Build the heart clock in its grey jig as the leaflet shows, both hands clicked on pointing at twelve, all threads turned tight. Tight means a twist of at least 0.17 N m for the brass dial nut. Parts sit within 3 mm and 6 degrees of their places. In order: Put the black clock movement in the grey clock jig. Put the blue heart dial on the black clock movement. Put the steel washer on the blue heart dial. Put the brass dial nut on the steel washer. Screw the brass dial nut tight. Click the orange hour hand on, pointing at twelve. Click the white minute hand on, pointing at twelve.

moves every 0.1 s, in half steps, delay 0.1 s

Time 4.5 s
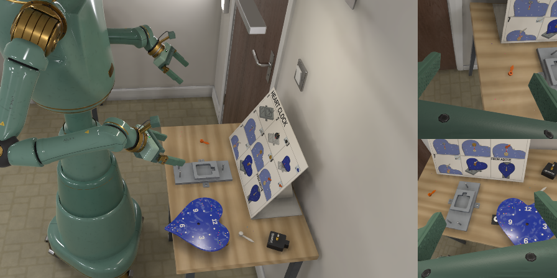C544 R490732478568561540553496415110e381707444 L489750606576564492489500401110e377724627

B507467535
B506470531
B505472529
B505475526
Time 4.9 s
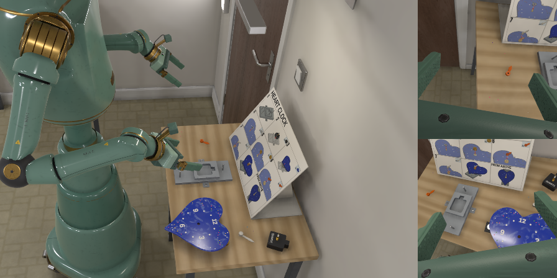C544 R500732474564561547561497421110e396707430 L486750601577564500499500400110e373724611

B504478523
B503480521
B503483517
B503487513
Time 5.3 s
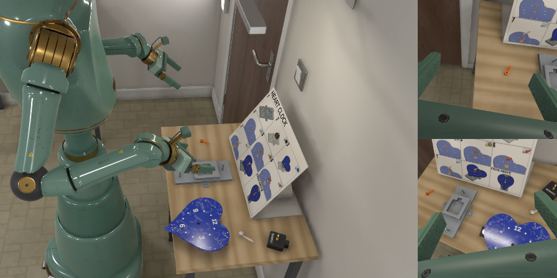C544 R506732472561561551566497425110e405707421 L485750598577564505506501400110e371724601

B502490511
B501493508
B501496504
hold
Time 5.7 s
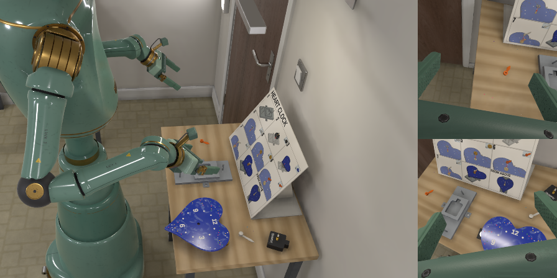C544 R509732472560561552568497427110e409707418 L485750597577564507508500400110e371724597

hold
hold
R500498500 L500498500
Re502506496 Le502510499
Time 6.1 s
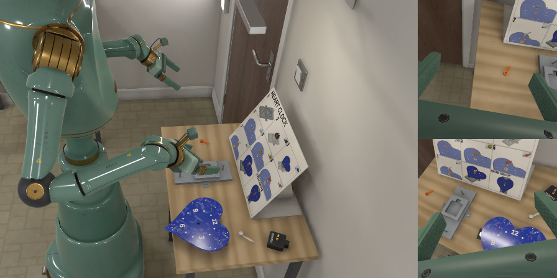C544 R509731472560561552568496427110e409707418 L485750598577564507508500400110e371724597

R500498500e506514494 L500498500e502520499
Re506520491 Le504528500
Re508522490 Le506532499
Re510524489 L500498500e510538496
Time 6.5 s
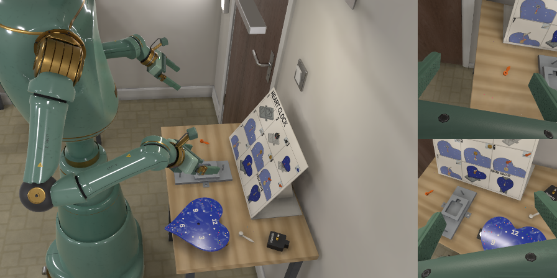C544 R509731472560561552568497427110e411711416 L485750598577564507508500400110e372729597

Re511526488 Le511542495
R500498500e513526487 Le513542494
Re513526487 Le514542496
Re513524490 Le514540496
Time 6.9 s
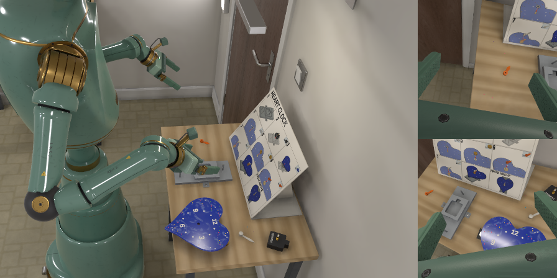C544 R509731472560561552568496426110e413717414 L484750597577564507508500400110e374739596

R498500501e511522491 Le514536496
Re509518492 L500500500e514530496
Re508514495 Le510522496
R500502500 L501502502
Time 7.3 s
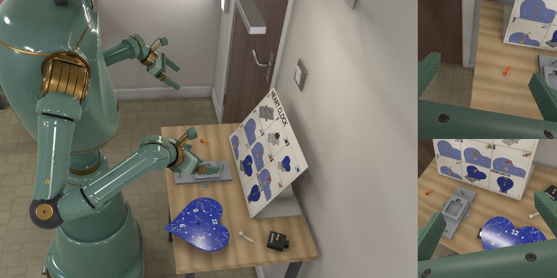C544 R509731472560561552568497427110e415721412 L484750597577564507508500400110e377745595

hold
R500500500 L500500500
hold
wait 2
R500504500e502502496 L500504500e500506519
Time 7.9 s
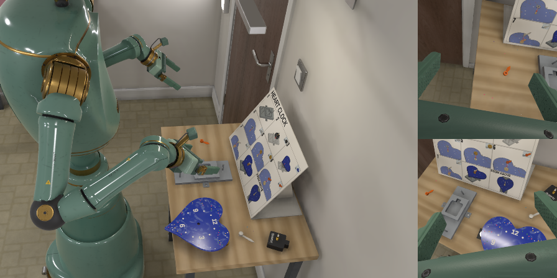C544 R509731472560561552568497427110e415721412 L485750597577564507508500400110e377746595

R500514500e502506492 L498514501e501510558
R498526501e503516489 L498528501e504516582
R499538503e501526490 L501540502e507522583
R500548500e499532494 L501548502e510522576
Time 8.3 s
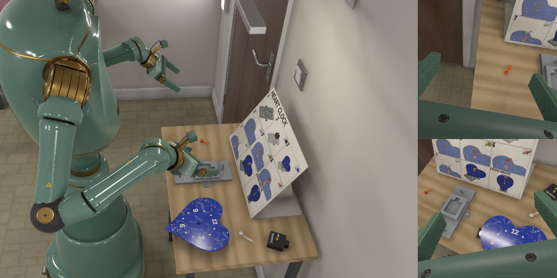C544 R509736472560561552568496427110e416725410 L485755597577564507508500400110e378749610

R500554500e498536497 L498554501e508520570
R500550500e499538498 L498550501e510522555
R500544500e501538497 L498544501e512526542
R500540500e502536496 L500540500e512528535
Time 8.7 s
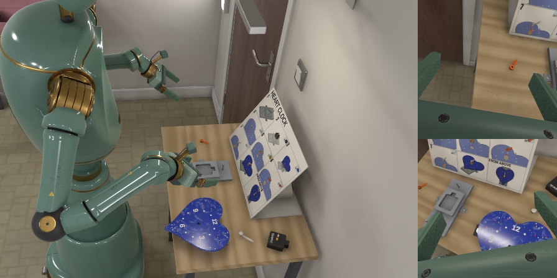C544 R509748472560561552568496427110e415733409 L485766598577564507508500400110e380755623

R500542500e502536499 L500542500501500502500e514528534
R500542500e500538500 L500542500e513526532
R500538500e502536499 L500538500e511524529
R498538501e502534499 L498536501e511524529
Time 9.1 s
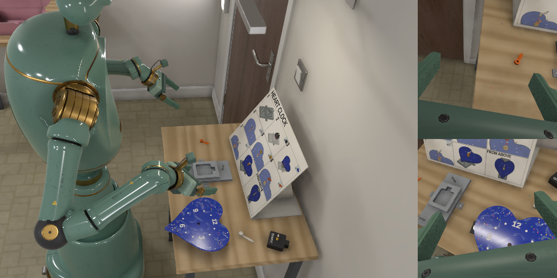C544 R509757472560561552568497427110e415741409 L485776597576564507508501400110e383761629

R497538499e500536500 L500538500e524512551
R499538498e500536500 L503542501e537502567
R500534500e503536498 L501542502e527512544
R500524500e505532497 L499532503499500503500e512530516
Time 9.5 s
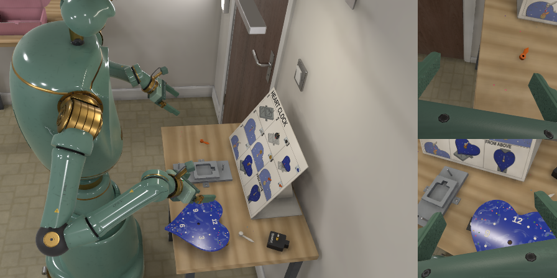C544 R509765472560561552568496427110e415749409 L485785597576564507508501400110e389764640

Re503518498 L500514500e504522502
hold
hold
hold
